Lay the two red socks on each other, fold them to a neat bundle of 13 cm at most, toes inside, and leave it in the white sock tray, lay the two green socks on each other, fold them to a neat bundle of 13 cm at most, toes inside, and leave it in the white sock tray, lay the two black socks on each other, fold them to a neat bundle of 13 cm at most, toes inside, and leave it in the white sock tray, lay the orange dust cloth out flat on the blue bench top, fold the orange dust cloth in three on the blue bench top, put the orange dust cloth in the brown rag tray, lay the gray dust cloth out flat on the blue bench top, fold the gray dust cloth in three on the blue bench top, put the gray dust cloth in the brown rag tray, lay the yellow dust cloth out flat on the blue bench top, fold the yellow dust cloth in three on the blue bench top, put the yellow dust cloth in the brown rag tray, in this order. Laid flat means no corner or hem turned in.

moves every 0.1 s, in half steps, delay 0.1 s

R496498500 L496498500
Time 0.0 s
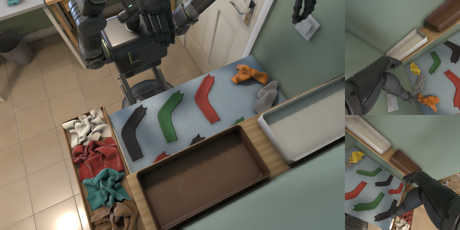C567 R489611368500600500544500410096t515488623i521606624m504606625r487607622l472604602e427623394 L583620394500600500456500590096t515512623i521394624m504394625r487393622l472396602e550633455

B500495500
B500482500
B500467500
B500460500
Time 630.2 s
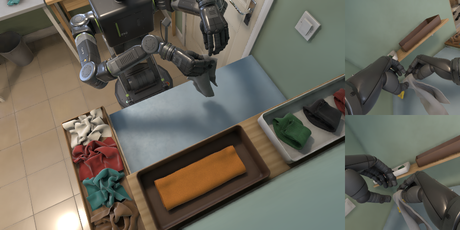C567 R529661374595530512520474406000t515542625i524553626m502549626r488546622l472549609e410691383 L528652381509594467473534590029t515475624i521431625m504431625r488435622l472431609e542677459

Lt500499500i500501500l500499500
L498496504i500501500
L500494504
L501492506
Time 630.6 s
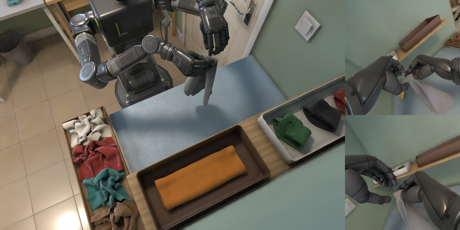C567 R529661374595530512520474406000t515542625i524553626m502549626r488546622l472549609e410691383 L528652381509594467473534590029t515475624i521431625m504431625r488431622l473429609e542677459

L503492506
L503492506
L505490507
L505490507
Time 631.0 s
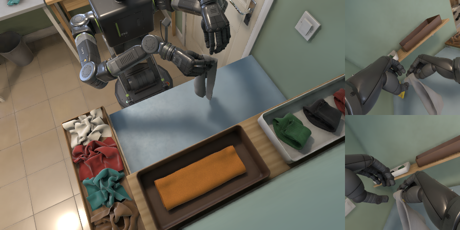C567 R529661374595530512520474406000t515542625i524553626m502549626r488546622l472549609e410691383 L530650382509594467473534590028t515475624i521431626m504431625r488431622l473429609e543676460

L505488509502500500500
L507486511
L507482511502500500500
L509482511
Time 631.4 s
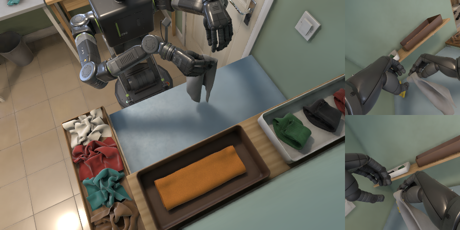C567 R529661374595530512520474406000t515542625i524553626m502549626r488546622l472549609e410691383 L532648384509594468473533590028t515475624i521431626m504431625r488431622l473429609e543674460

L509482513502500500500
L511482513
L509484511502500500500
L507488509
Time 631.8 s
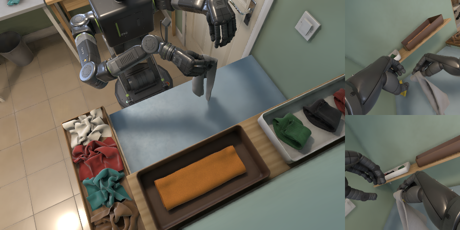C567 R529661374595530512520474406000t515542625i524553626m502549626r488546622l472549609e410691383 L534645386509595469472532591028t515475624i521431626m504431625r488431622l473429609e542672461

L503492506502500500500
L500494504
hold
hold
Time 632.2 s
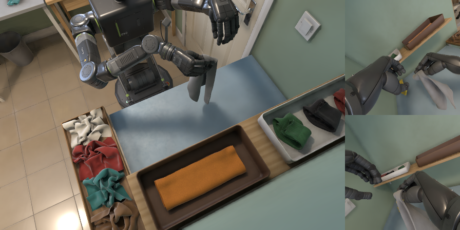C567 R529661374595530512520474406000t515542625i524553626m502549626r488546622l472549609e410691383 L535644387508595470472531591028t515475624i521431626m504431625r488431622l473429609e542671462

hold
hold
L494496501
L492496499
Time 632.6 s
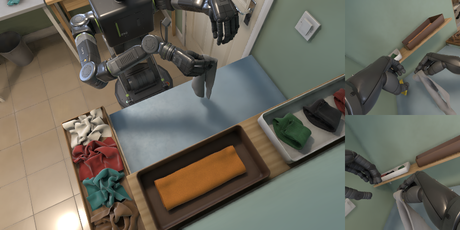C567 R529661374595530512520474406000t515542625i524553626m502549626r488546622l472549609e410691383 L535644387508595470472531591028t515475624i521431626m504431625r488431622l473429609e542671462

hold
hold
hold
hold
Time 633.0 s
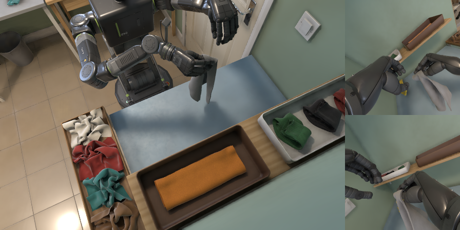C567 R529661374595530512520474406000t515542625i524553626m502549626r488546622l472549609e410691383 L535644387508595470472531591028t515475624i521431626m504431625r488431622l473429609e542671461

hold
hold
hold
R496496502 L498498504i500501500r500501500
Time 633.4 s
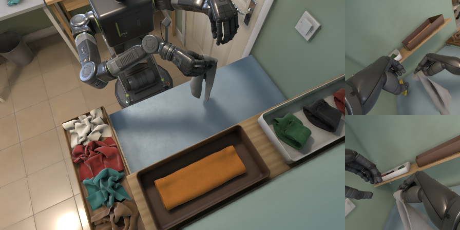C567 R529661374595530512520474406000t515542625i524553626m502549626r488546622l472549609e410691383 L535644387508595470472531591028t515475624i521431626m504431625r488431622l473429609e542671461

R492494501498498504500 L505498509502498500500t500497500i500502500m500501500l500501500
R488490499493498507500 L515498514502496504500t501493499i500504499m500502500
R484488496491498513500 L524498521503496506500t500498500i500502500m500501500
R480486496488500519500 L529500525503496508500t500501500i500499500
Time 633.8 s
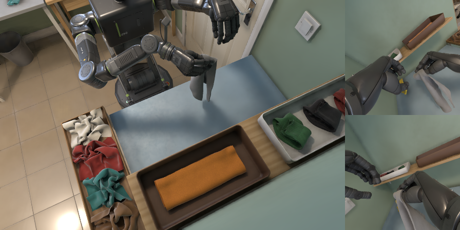C567 R529660374594533512521473406000t515542625i524553626m502549626r488546622l472549609e409689382 L536644388508595471471530591024t515472624i521433625m504432625r488432622l473430609e543671462

R478484496488500521500 L531500525505494511500
R476482495488498521500 L531502525503494510500
R475484493488498521500 L528502523503494510500
R473482493487500523500 L524506521503496510500
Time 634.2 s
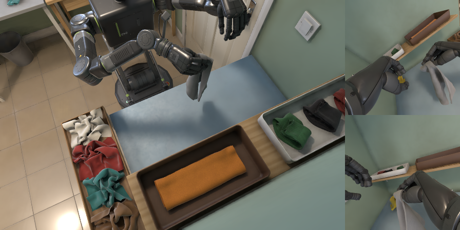C567 R524658373588547509527468409000t516542625i524553626m502549626r488546622l472549609e405680383 L544645393502596474465525590025t515473624i521433625m504433625r488432622l473430609e545672466

R471482493487500523500 L520504518503496510500
R471482493487500523500 L516506516503496510500
R470484495490502521500 L513506513503496510500e508504515
R469482493489502523500e489464509 L509510513503496510500e512504519
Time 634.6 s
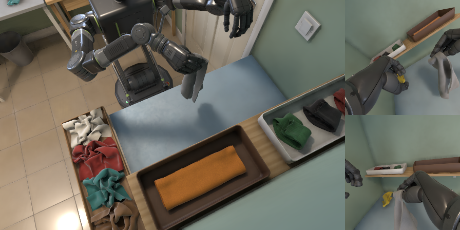C567 R519656371579561504532465412000t516542625i524553626m502549626r488546622l472549609e403673384 L548646396495597475461521590025t515473624i521433625m504433625r488432622l473430609e547672468

R465482490491502523500 L509514513501496510500e514506518
R463478492489502523500 L507516511501496510500e512514517
R461484492491502523500 L507522511501496512500e516516516
R461484492491502523500 L505526509501498512500
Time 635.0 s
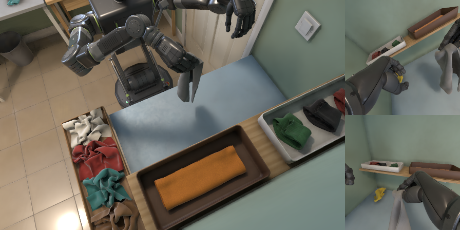C567 R512653369569573499536464414000t516542625i524553626m502549626r488546622l472549609e401666386 L550650399489596476457517589025t515473624i521433625m504433625r488432622l473430609e550675472

R459482490491504523500 L505528509501498512500
R459482490491504525500 L505528509501498510500e516524520
R459482490491504525500 L503528508501496512500e517520526
R459484492491504523500 L501530508499496512500e518520524
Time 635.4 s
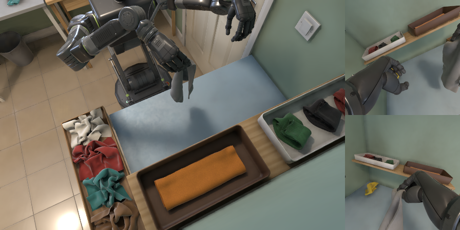C567 R504651366556583493540466415000t516542625i524553626m502549626r488546622l472549609e399660388 L551656400481595476454513588025t515473624i521433625m504433625r488432622l473430609e554679476

R461486490493504523500 L499530508499498512500
R461486488493504523500 L497528506499498512500
R463486490491504523500 L496526504499498514500
R465488490491506523500 L493528505499496514500
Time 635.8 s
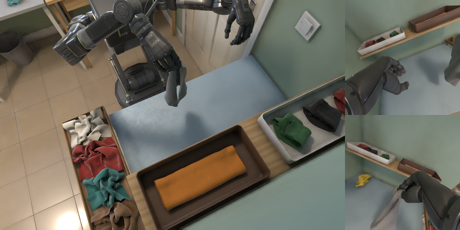C567 R497649364543589488543468415000t516543625i524553626m502549626r488546622l472549609e398657390 L551661401474593475452510587025t515473624i521433625m504433625r488432622l473430609e556683479

R465488490491506523500 L491528505497496512500
R465490490493506525500 L488530503497498512500
R465490490493504523500 L486530500497498514500
R467490490493504523500 L484530498497498514500
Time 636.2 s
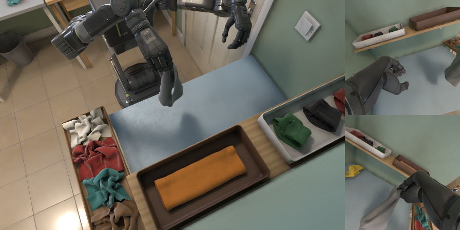C567 R489647361525595481545471416000t516543625i524553627m502549626r488546622l472549609e399651394 L550668402466590473449507586025t515473624i521433625m504433625r488432622l473430609e558691482

R465492490493506523500 L482530498497496514500
R467492490491506523500 L482530498495496513500
R469492491492504521500 L482530498495498513500
R473494491494504519500 L480526498495498512500
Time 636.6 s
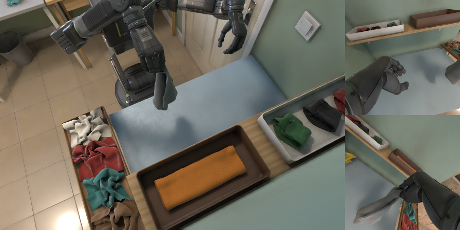C567 R483646359509596475547474415000t516543625i524553627m502549626r488546622l472549609e400648397 L546675401458585469446504584025t515473624i521433625m504433625r488432622l473430609e559698485

R477494493496504516500 L482520496497498510500
R482496496497502512500 L486514499
R488496499 L492506499500500504500
hold
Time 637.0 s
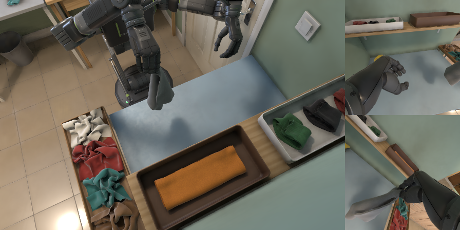C567 R479645357500596473547476415000t516543625i524553627m502549626r488546622l472549609e400647398 L544679400454582467445503584025t515473624i521433625m504433625r488432622l473430609e560701486

R496498502
hold
L496498502
hold
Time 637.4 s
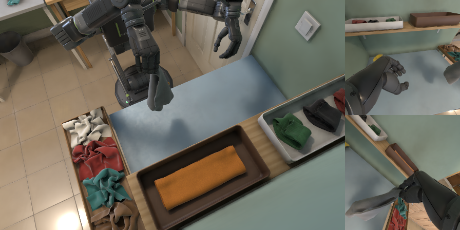C567 R478645357499596473547476415000t516543625i524553627m502549626r488546622l472549609e400647398 L544679400453582467445502584025t515473624i521433625m504433625r488432622l473430609e560702486

hold
hold
hold
hold
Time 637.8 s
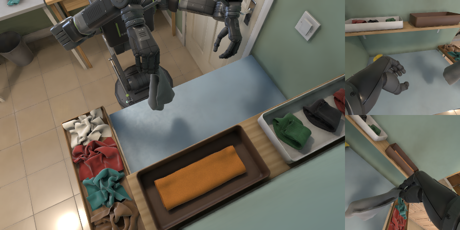C567 R478645357499596473547476415000t516543625i524553627m502549626r488546622l472549609e400647398 L544679400453582467445502584025t515473624i521433625m504433625r488432622l473430609e560702486

hold
hold
hold
hold
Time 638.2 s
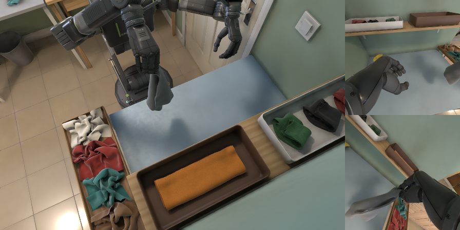C567 R479645357499596473547476415000t516543625i524553627m502549626r488546622l472549609e400647398 L544679400453582467445502584025t515473624i521433625m504433625r488432622l473430609e560702486

hold
hold
hold
hold
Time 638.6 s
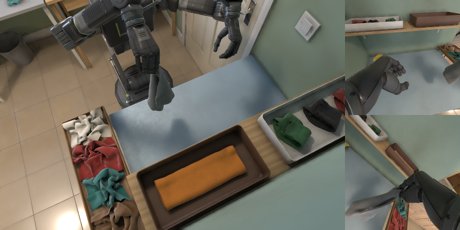C567 R479645357499596473547476415000t516543625i524553627m502549626r488546622l472549609e400647398 L544679400453582467445502584025t515473624i521433625m504433625r488432622l473430609e560702486

hold
hold
hold
hold
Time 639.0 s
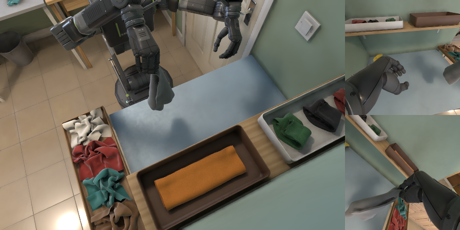C567 R479645357499596473547476415000t516543625i524553627m502549626r488546622l472549609e400647398 L544679400453582467445502584025t515473624i521433625m504433625r488432622l473430609e560702486

hold
hold
hold
hold
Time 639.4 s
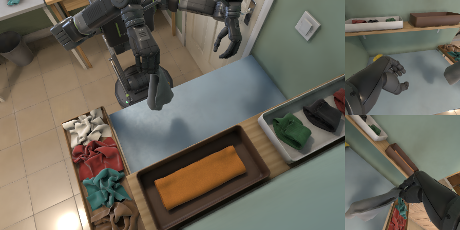C567 R479645357499596473547476415000t516543625i524553627m502549626r488546622l472549609e400647398 L544679400453582467445502584025t515473624i521433625m504433625r488432622l473430609e560702486

hold
hold
hold
hold
hold
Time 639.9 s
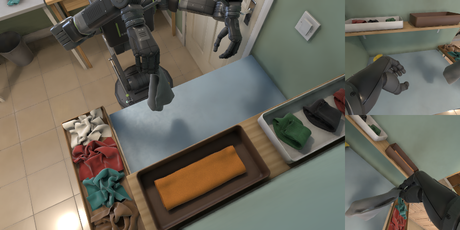C567 R479645357499596473547476415000t516543625i524553627m502549626r488546622l472549609e400647398 L544679400453582467445502584025t515473624i521433625m504433625r488432622l473430609e560702486

hold
hold
hold
hold
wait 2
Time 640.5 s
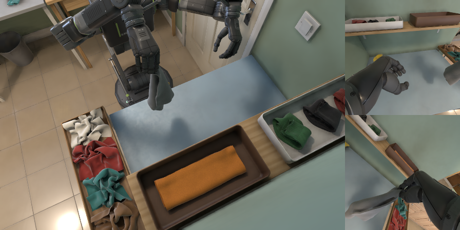C567 R479645357499596473547476415000t516543625i524553627m502549626r488546622l472549609e400647398 L544679400453582467445502584025t515473624i521433625m504433625r488432622l473430609e560702486

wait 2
L484498496498500502500
L469500493495498506500
L453502487493498509500
L443504486493498513500
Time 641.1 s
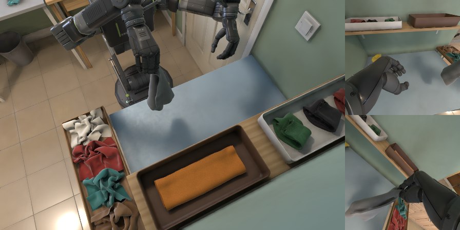C567 R479645357499596473547476415000t516543625i524553627m502549626r488546622l472549609e400647398 L539680399451579464444503583025t515473624i521433625m504433625r488432622l473430609e559703485

L435504483492498515500
L433506483492496515500
L433504483493496513500
L435504483493498513500
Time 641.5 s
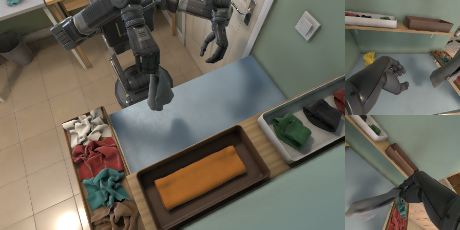C567 R478645357499596473547476415000t516543625i524553627m502549626r488546622l472549609e400647398 L526681395444572459442501582025t515473624i521433625m504433625r488432622l473430609e558707482

L433504483491498513500
L433506483491498513500
L435506483490498515500
L435504483490498515500
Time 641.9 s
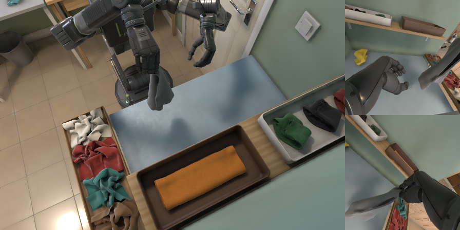C567 R478645357499596473547476415000t516543625i524553627m502549626r488546622l472549609e400647398 L515682391439565455441501581025t515473624i521433625m504433625r488432622l473430609e556710479

L435504483493496513500
L435504483491496513500
L439504485491498511500
L445504486493498511500
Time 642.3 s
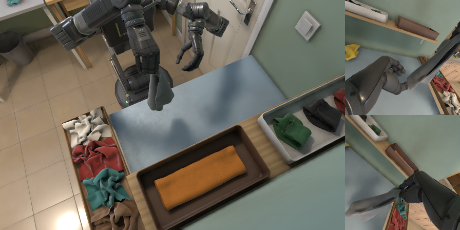C567 R478645357499596473547476415000t516543625i524553627m502549626r488546622l472549609e400647398 L503683388434556449439500579025t515473624i521433625m504433625r488432622l473430609e553714473

L457502489495498510500e488510485
L467502492495498506500
L482500498
hold
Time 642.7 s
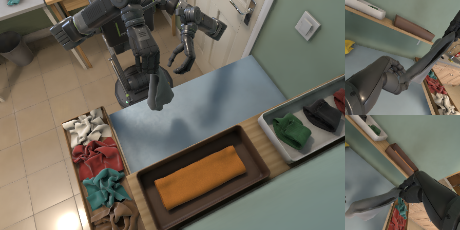C567 R478645357499596473547476415000t516543625i524553627m502549626r488546622l472549609e400646398 L495683385432550447438500579025t515473624i521433625m504433625r488432622l473430609e551716470

L498498500
hold
hold
hold
L492498499500500502500
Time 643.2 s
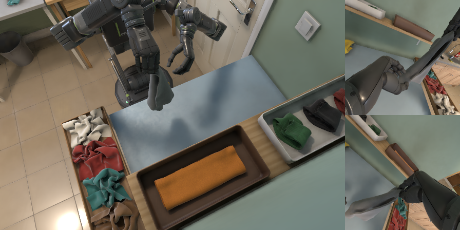C567 R478646357499596473547476415000t516543625i524553627m502549626r488546622l472549609e400646398 L495683385432550447438500579025t515473624i521433625m504433625r488432622l473430609e550717469

L487502495
L479504488
L475506485
L475504485498500500500
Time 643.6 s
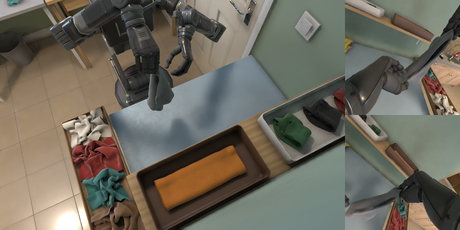C567 R478645357499596473547476415000t516543625i524553627m502549626r488546622l472549609e400646398 L492684383431550447438499579025t515473624i521433625m504433625r488432622l473430609e549717468

L475506487
L477506487
L479506488500500502500
L481506490
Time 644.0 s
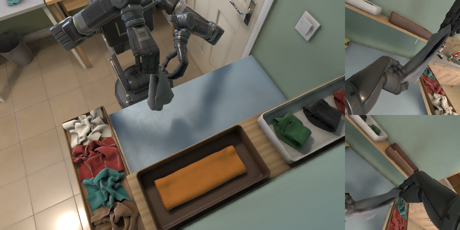C567 R478645357499596473547476415000t516543625i524553627m502549626r488546622l472549609e400646398 L487686380431549446438500579025t515473624i521433625m504433625r488432622l473430609e546718464

L483506490498500502500
L483504490
L485504492
L485504492
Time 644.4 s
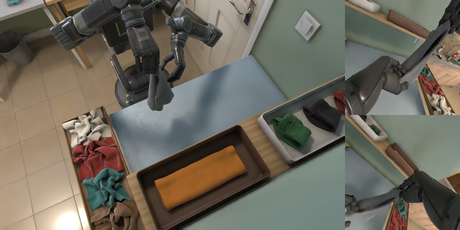C567 R478645357499596473547476415000t516543625i524553627m502549626r488546622l472549609e400646398 L484687378431548446438500579025t515473624i521433625m504433625r488432622l473430609e544720462

L485506492
L487506493
L488506495500500502500
L490504497
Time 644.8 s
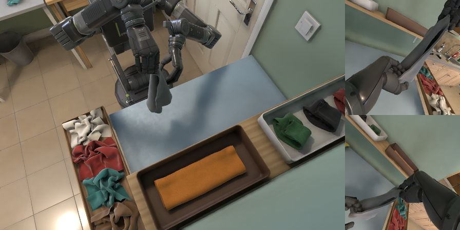C567 R478645357499596473547476415000t516543625i524553627m502549626r488546622l472549609e400646398 L482689376431548446438500579025t515473624i521433625m504433625r488432622l473430609e543720460

L490504497
L492502497498500500500
L494502499
hold
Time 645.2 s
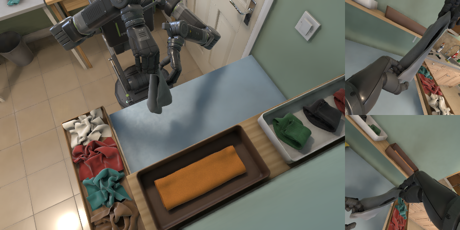C567 R478645357499596473547476415000t516543625i524553627m502549626r488546622l472549609e400646398 L481690375430547446438500579025t515473624i521433625m504433625r488432622l473430609e542722460

hold
hold
hold
hold
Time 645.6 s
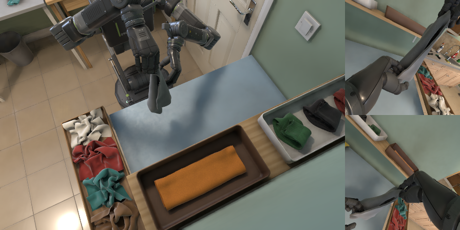C567 R478645357499596473547476415000t516543625i524553627m502549626r488546622l472549609e400646398 L481690375430547446439500579025t515473624i521433625m504433625r488432622l473430609e542722460

hold
hold
L500498502
hold
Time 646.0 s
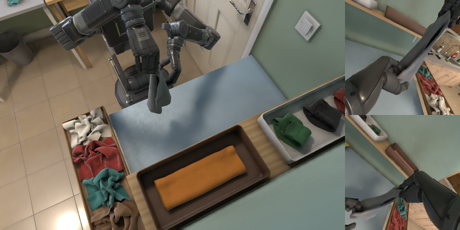C567 R478645357499596473547476415000t516543625i524553627m502549626r488546622l472549609e400646398 L481690375430547446439500579025t515473624i521433625m504433625r488432622l473430609e542722460

hold
hold
hold
hold
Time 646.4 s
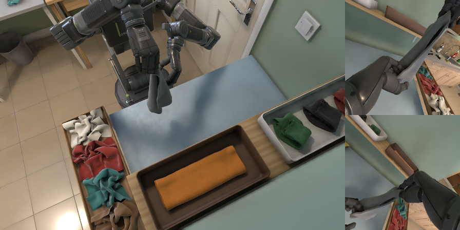C567 R478645357499596473547476415000t516543625i524553627m502549626r488546622l472549609e400646398 L481690375430547446439500579025t515473624i521433625m504433625r488432622l473430609e542722460

hold
L500498500t500496500i500505500m500505500r500505500l500505500
hold
L502496500t500496500i500505500m500505500r500505500l500505500
L502496500t500496500i500505500m500505500r500505500l500505500
L502496498i500505500m500505500r500505500l500505500
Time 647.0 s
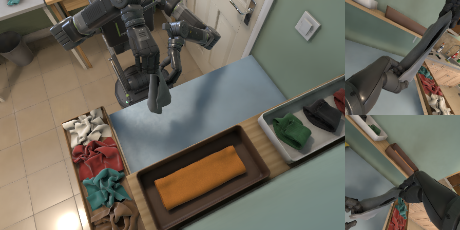C567 R478645357499596473547476415000t516543625i524553627m502549626r488546622l472549609e400646398 L482690375430547446438500579015t515469624i521438625m504438625r488438622l473436609e542722460

Lt500497500i500505500m500505500r500505500l500505500
L500498500t500496500i500506500m500505500r500505500l500505500
L500498500i500505500m500505500r500505500l500505500
L502498498t500496500i500506500m500505500r500505500l500505500
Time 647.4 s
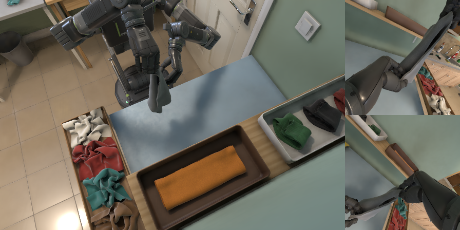C567 R478645357499596473547476415000t516543625i524553627m502549626r488546622l472549609e400646398 L482690375430547446439500579004t515465624i521445626m504445626r488445622l473442609e542722460

Lt500496500i500506500m500505500r500506500l500505500
L500496498t499496500i500506499m500506500r500506500l500505500
L500496500t500494500i500506498m500506500r500505500l500505500
L500496500t500494499l500504500
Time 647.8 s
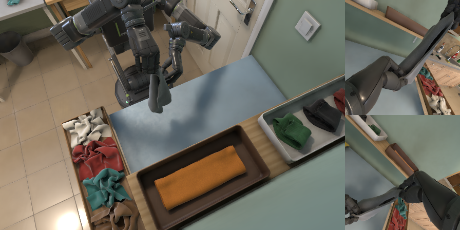C567 R478645357499596473547476415000t516543625i524553627m502549626r488546622l472549609e400646398 L483690374430547446439500579000t515464625i522449626m504451626r487451622l472448609e542721460

Lt501485495i499509496m501504497
Lt502473490i498515494m501508496
Lt504465484i497519491m501510494
hold
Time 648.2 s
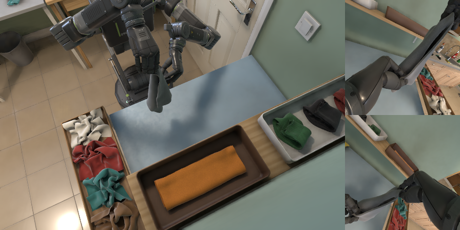C567 R478645357499596473547476415000t516543625i524553627m502549626r488546622l472549609e400646398 L483690374430547446439500579000t515463625i521450626m503452626r487453622l473451609e542721460

hold
hold
hold
hold
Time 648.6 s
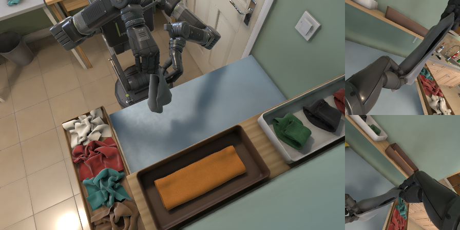C567 R478645357499596473547476415000t516543625i524553627m502549626r488546622l472549609e400646398 L483690374430547446438500579000t515462625i522449626m502454625r488453622l473451609e542721460

hold
hold
hold
hold
